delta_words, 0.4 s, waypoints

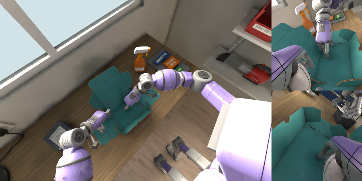R -13 767 232, 0 100 1, -82 0 -57, 41, tips 15 9 117, 15 85 118, 6 43 74, -10 40 66. L -145 682 109, 20 98 -2, -31 4 -95, 30, tips 16 -16 107, 16 -78 107, 6 -44 74, -10 -40 66. Base. Camera 1577, 1 92 40, 100 -1 0

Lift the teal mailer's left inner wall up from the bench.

R right 1 down 14 tipright 1 open 1t501501501i500504501m500500500r500500499 L left 28 near 28 tipaway 4 cw 15 tipleft 5 open 1t500501500i499500500r500500500
